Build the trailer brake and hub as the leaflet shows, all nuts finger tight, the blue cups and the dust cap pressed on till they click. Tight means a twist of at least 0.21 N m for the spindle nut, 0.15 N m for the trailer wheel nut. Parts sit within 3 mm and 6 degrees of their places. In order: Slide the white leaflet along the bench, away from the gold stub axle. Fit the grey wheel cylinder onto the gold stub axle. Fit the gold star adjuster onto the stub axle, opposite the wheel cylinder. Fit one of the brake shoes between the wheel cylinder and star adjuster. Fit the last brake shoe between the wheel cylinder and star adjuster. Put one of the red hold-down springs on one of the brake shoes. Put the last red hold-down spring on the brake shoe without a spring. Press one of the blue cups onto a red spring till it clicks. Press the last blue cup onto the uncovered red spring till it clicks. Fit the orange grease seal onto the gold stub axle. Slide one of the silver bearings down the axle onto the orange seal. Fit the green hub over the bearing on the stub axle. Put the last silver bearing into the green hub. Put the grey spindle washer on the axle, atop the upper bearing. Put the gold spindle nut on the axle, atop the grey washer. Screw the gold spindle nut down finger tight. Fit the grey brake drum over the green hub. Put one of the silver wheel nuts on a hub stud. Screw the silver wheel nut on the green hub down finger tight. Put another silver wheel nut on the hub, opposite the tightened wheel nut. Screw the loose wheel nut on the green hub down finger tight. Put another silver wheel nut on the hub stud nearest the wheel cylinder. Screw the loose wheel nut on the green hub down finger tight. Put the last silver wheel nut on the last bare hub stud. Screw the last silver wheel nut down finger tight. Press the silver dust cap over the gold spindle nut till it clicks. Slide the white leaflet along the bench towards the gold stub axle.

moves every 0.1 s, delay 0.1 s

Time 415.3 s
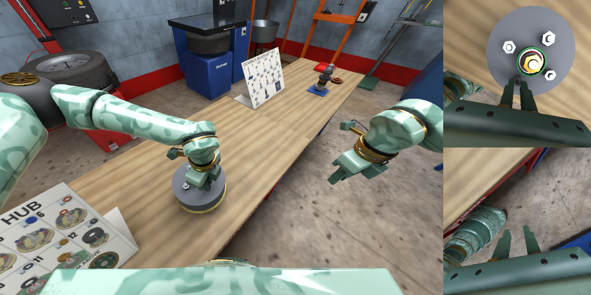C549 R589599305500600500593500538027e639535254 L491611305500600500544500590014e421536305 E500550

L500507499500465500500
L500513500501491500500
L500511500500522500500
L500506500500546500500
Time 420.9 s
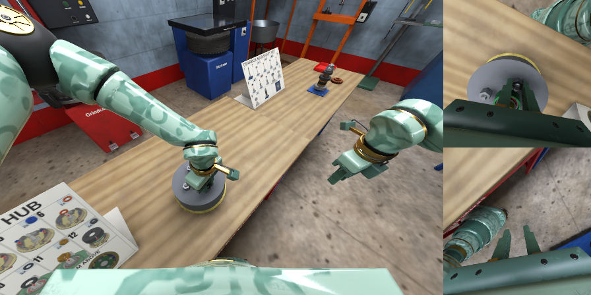C549 R589599305500600500593500538027e639535254 L491616305500600500442500419020e436515305 E500550

L500500500500528500500
L500500500500529500500
L500500500500529501500
L500500500500527501500
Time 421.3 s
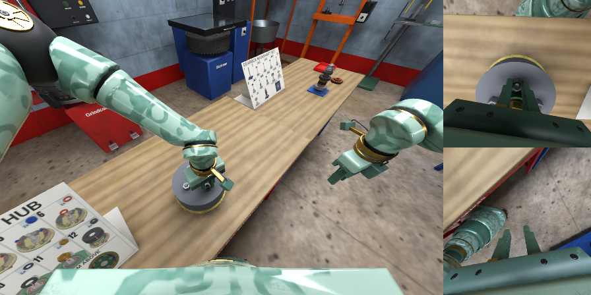C549 R589599305500600500593500538027e639535254 L491616305500600500415500448020e437513305 E500550

L500499500500518500500
hold
hold
hold
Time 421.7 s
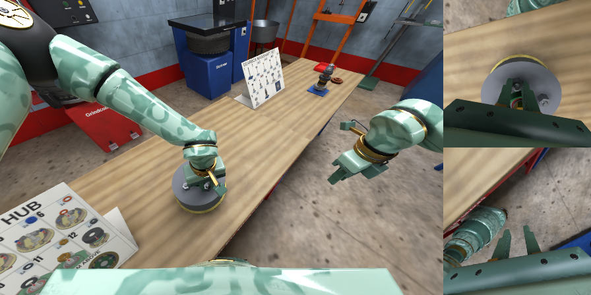C549 R589599305500600500593500538027e639535254 L491616305500600500406500466020e437513305 E500550

L500499500500501500510
L500499500500501500507
hold
hold
L500494499
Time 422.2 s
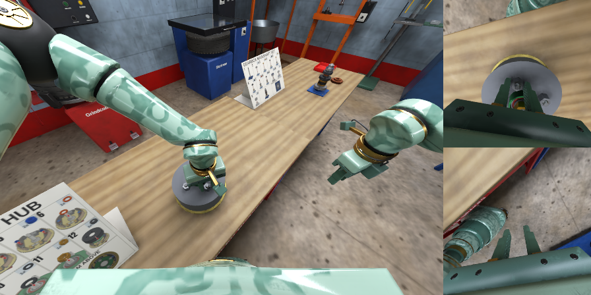C549 R589599305500600500593500538027e639535254 L491616305500600500406500467027e437513305 E500550

L500483499
L500476500
L500476500
L500483499
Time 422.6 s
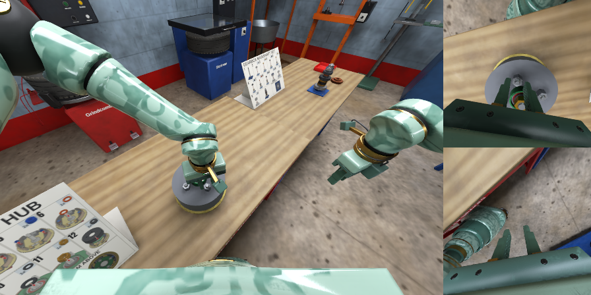C549 R589599305500600500593500538027e639535254 L491610305500600500406500467027e435509303 E500550

L500491499
hold
hold
hold
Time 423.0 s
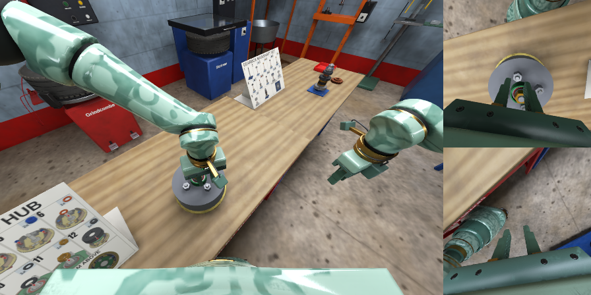C549 R589599305500600500593500538027e639535254 L491606305500600500406500467027e434506302 E500550

L488495498499486500536
L477489495498470500500e477490492
L469485493498460501500
L466483492497457501500
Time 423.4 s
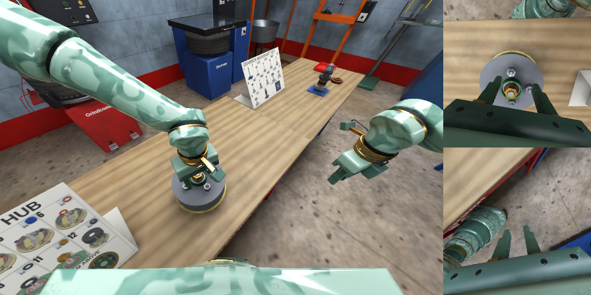C549 R589599305500600500593500538027e639535254 L486603304500600498415500448064e429504300 E500550

L464483492497455501500
L464483493497454502500e459495481
L465483492496454503500e454503480
L464483492496454504500e452509478
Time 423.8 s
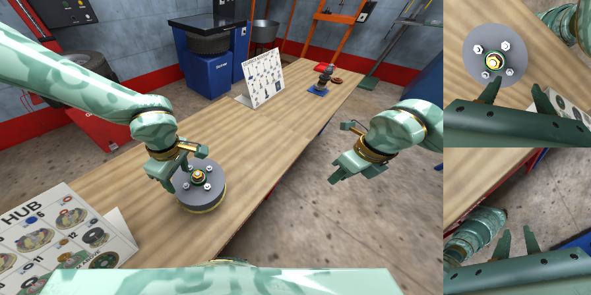C549 R589599305500600500593500538027e639536254 L472596301501600495464496407063e413500293 E500550

L464483492497454504500e455514476
L464482492497454505500e458512473
L464482492496455505500e462514471
L464483492496455505500e465512468
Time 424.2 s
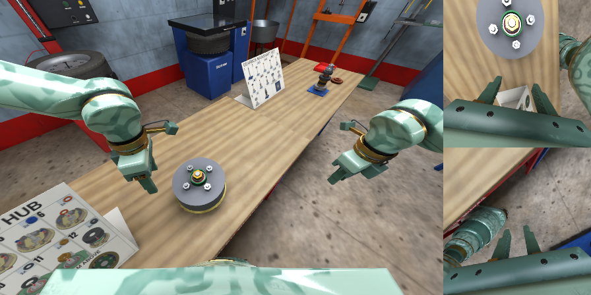C549 R589599305500600500593500538027e639536254 L455588297501599490539490408063e393505282 E500550

L465483492496455506500e468517469
L465483492496454507500
L464483492496454508500e474517468
L464482493497455508500e478516468
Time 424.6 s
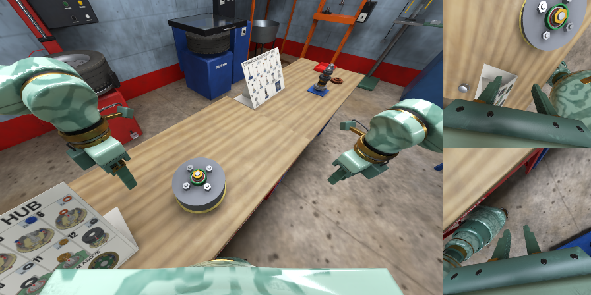C549 R589599305500600500593500538027e639535254 L442582294502599486583490446063e379511268 E500550

L464482493496455508500
L464483492496455509500
L464484492496455510500e487518474
L464485492496455510500
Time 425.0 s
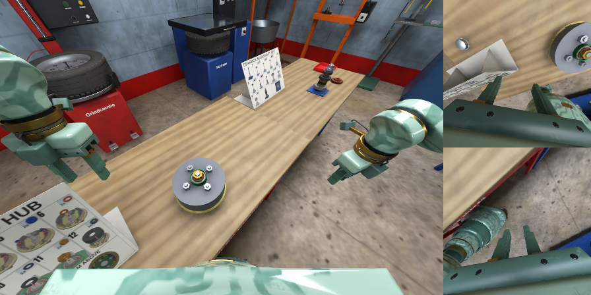C549 R589599305500600500593500538027e639536254 L425574290502598482598501518063e371518253 E500550

L464491492495455510500
L464496492496455511500
L464499492496456512500
L464500493496456512500
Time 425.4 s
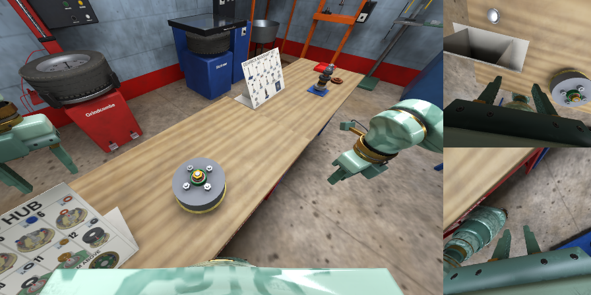C549 R589600305500600500593500538027e639536254 L410570286503597478566515574063e366527243 E500550

L464500493495456512500
L466499492495458512500
L474499494497468510500
L483500496498479507500
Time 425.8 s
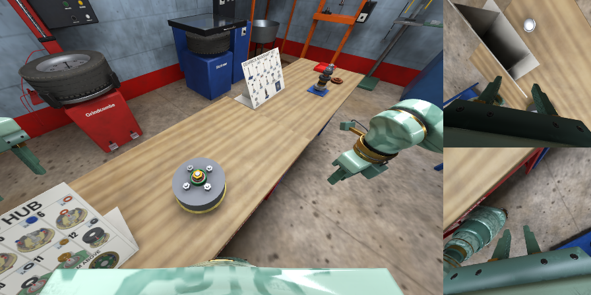C549 R589599305500600500593500538027e639536254 L396570283503596473508527596063e365535235 E500550

L488500498498485505500
L489500498498487505500
L488500498499487505500
L488500497499486505500
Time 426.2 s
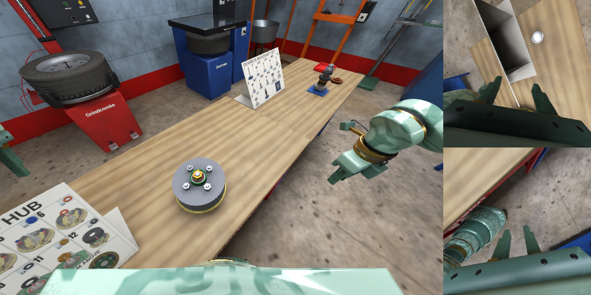C549 R589599305500600500593500538027e639536254 L391571282502596471483529594063e365537233 E500550

L485499496498481506500
L479499495497474508500
L475501494497470510500
L474512494497468511500e501495488
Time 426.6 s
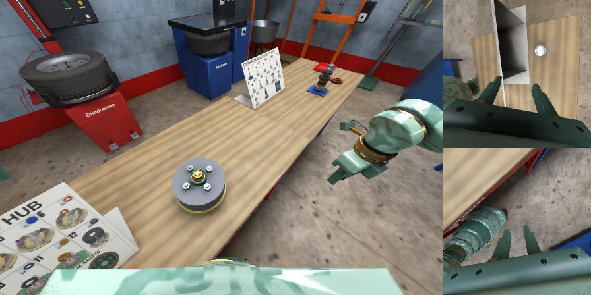C549 R589600305500600500593500538027e639536254 L385570281503595470457529586063e365534229 E500550

L473526494497468512500e501496488
L476539494498471511500
L480548495499475509500
L482551495499478508500
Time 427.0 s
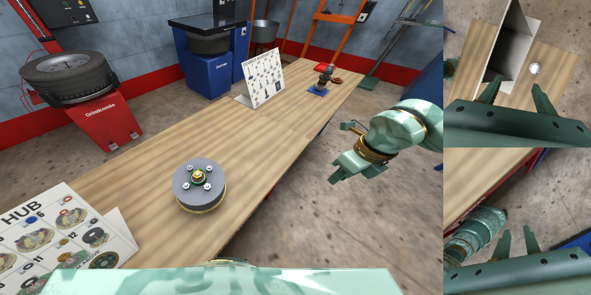C549 R589599305500600500593500538027e639535254 L373583278503594466417521552063e365533225 E500550

L482552495498479508500
L483553496499479508500
L483553496499479509500
L483552496499479509500
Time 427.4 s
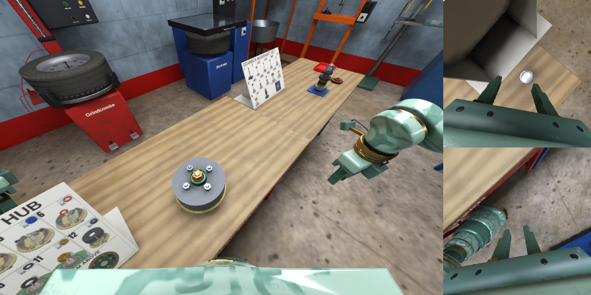C549 R589599305500600500593500538027e639535254 L365605276503593464403512522063e365535226 E500550

L483552496499480508500
L486546496499484507500
L491537497500489505500
L496522499501495503500
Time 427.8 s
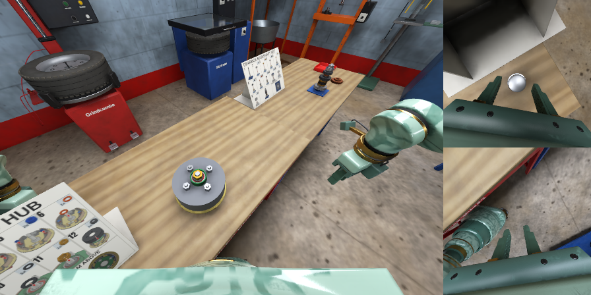C549 R589599305500600500593500538027e640535254 L359626275503592462400502495063e365538232 E500550

hold
hold
L500499500500500500500
hold
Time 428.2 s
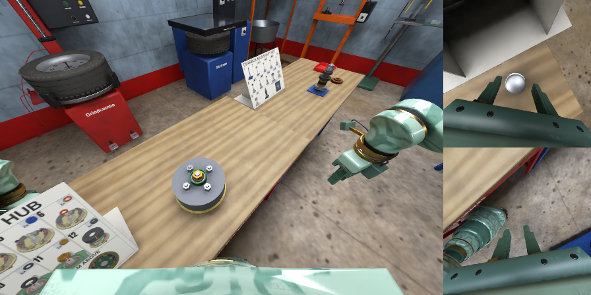C549 R589599305500600500593500538027e639535254 L358630275503593463400500493063e365540235 E500550

L500500500
hold
hold
L500500500
L500500501
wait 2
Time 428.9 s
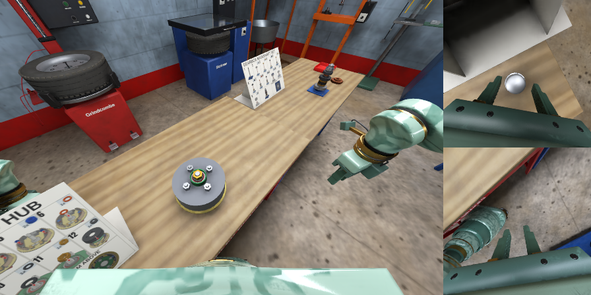C549 R589599305500600500593500538027e639535254 L358630275503593462400500492063e365540235 E500550

hold
L500510499
L500520498
L500524498
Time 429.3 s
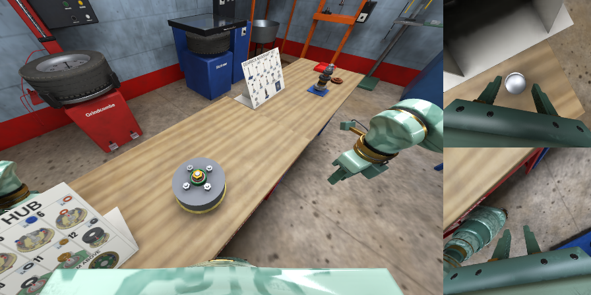C549 R589599305500600500593500538027e639535254 L358633275503593462400500492063e365540236 E500550

L500521500
L500512500
hold
hold
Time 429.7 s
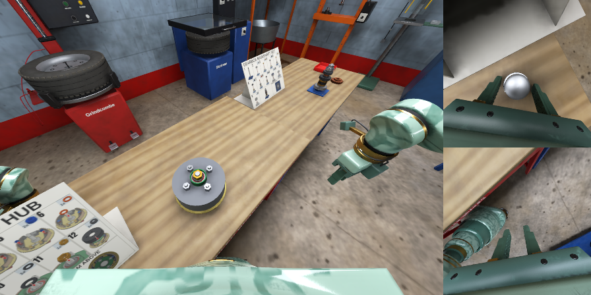C549 R589599305500600500593500538027e639535254 L358640275503593462400500492063e366543240 E500550

L500500500501500500460
L500500500501500500460
L500500499500500500460
L500499499500500500490
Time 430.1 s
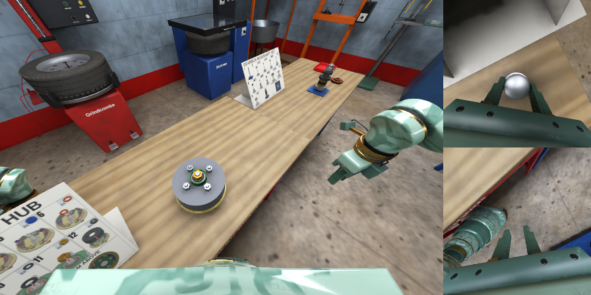C549 R589599305500600500593500538027e639535254 L358640274503593463400500492049e366543240 E500550

L500499500500500500490
L500499500500500500490
hold
hold
L500500500
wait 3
L503482501501502500500
L506464502501504499500
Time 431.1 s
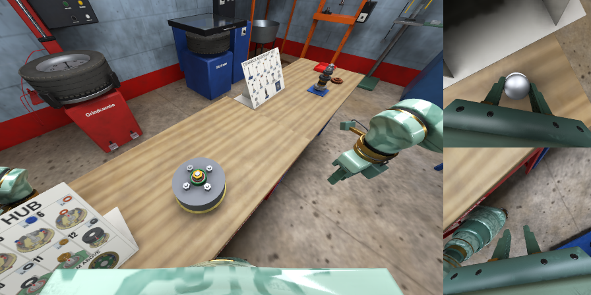C549 R589599305500600500593500538027e639535254 L358640274503593463400500492049e366543240 E500550

L511453503502506498500
L516450504502509497500
L519449506502511496500
Re499500500 L520449507502512496500e500495482
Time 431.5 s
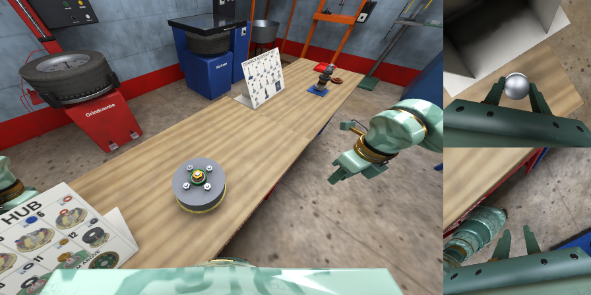C549 R589599305500600500593500538027e639535254 L362622276502594466400502502049e365537230 E500550

L520449506503512496500e500498485
L520449506503512496500
L520449506502512496500
L520449506502512497500
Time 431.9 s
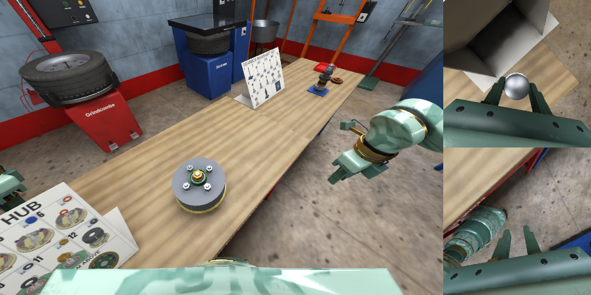C549 R589599305500600500593500538027e639535254 L370603278501595470402506517049e365535224 E500550

L520448506502512497500
L521449506503512497500
L524451508503514496500
L529457510504518496500
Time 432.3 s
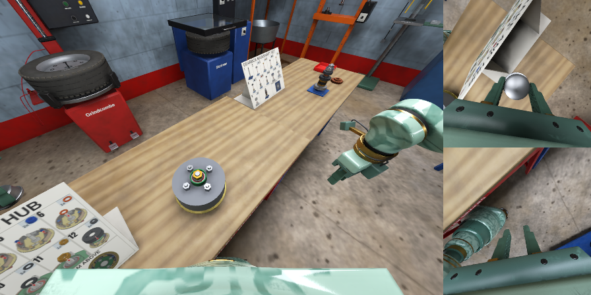C549 R589599305500600500593500538027e639535254 L379579281499597475407509537049e365533224 E500550

L539473513505525496500
L548489515506531496500
L553498516507534496500
L554500517508534496500
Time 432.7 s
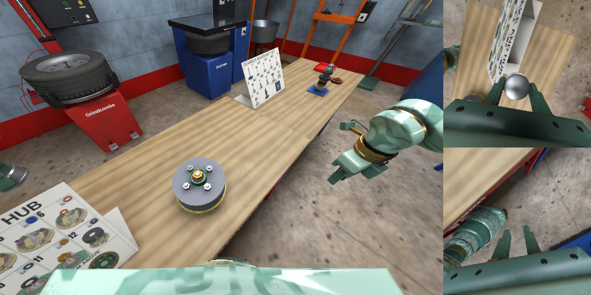C549 R589599305500600500593500538027e639535254 L394567286496598483426509567049e365533234 E500550

L554502517507534497500
L554505516507534499500
L552511516507534500500
L551518516506533501500e517508546
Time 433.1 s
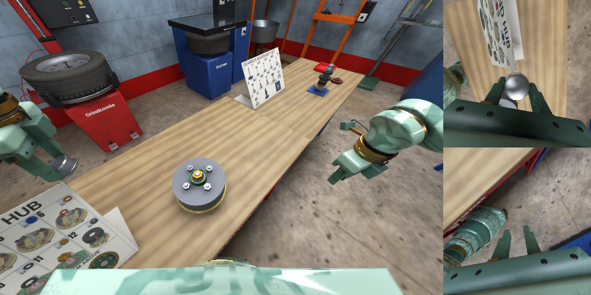C549 R589599305500600500593500538027e639535254 L413568293494600494462503592049e368536251 E500550

L550521515505532502500
L550521515506532503500
L550522514506532504500
L550522515505532505500
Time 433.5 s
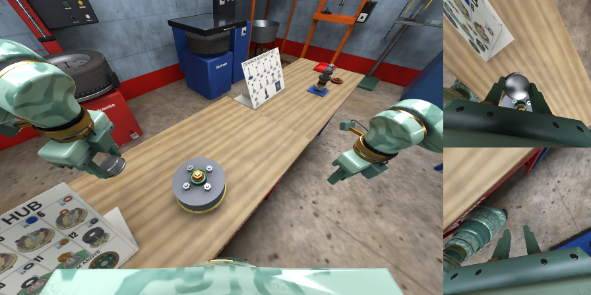C549 R589599305500600500593500538027e639535254 L437577300490599508514493599049e377539271 E500550

L550521515505532506500e540501544
L550521515505531506500e543493540
L550521514505531508500e547492538
L550520514504531509500e549491534
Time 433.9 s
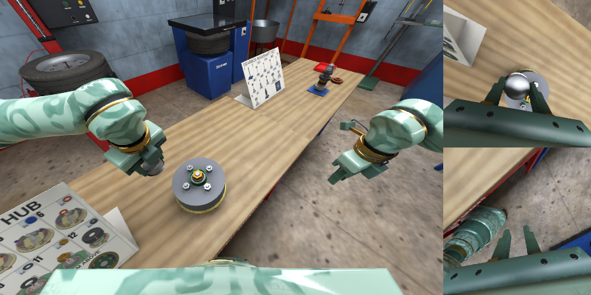C549 R589599305500600500593500538027e639535254 L457586307487597520557491582049e393539290 E500550

L550521514504531509500e553485530
L546522514504529509500e553483524
L532527509503520507500e540491515
L516529504501510503500e523502507
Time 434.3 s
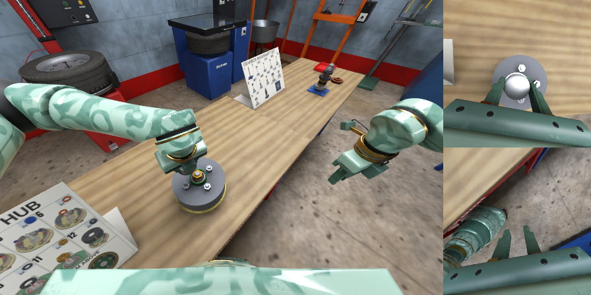C549 R589599305500600500593500538027e639535254 L477595313484594531587498549049e414533303 E500550

L505520501
L501508500500501500500
hold
hold
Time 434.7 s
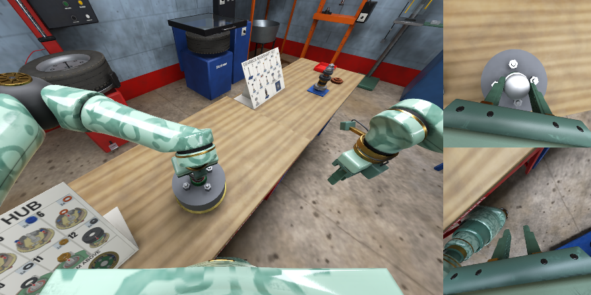C549 R589599305500600500593500538027e640535254 L482603315485593534591500542049e420535305 E500550

hold
hold
L499500499
hold
hold
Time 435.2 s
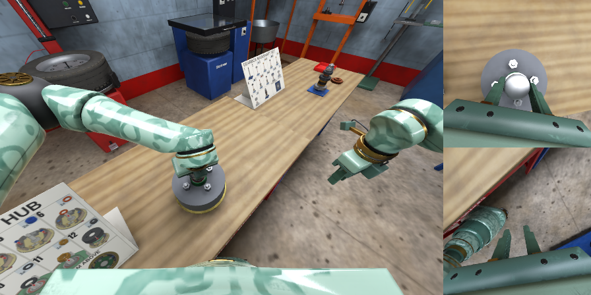C549 R589599305500600500593500538027e639535254 L481603315485593534591500541049e420535305 E500550

hold
L499501501501500499500
L499504501
L500511500501500499500e500504500
L500516500e504502501
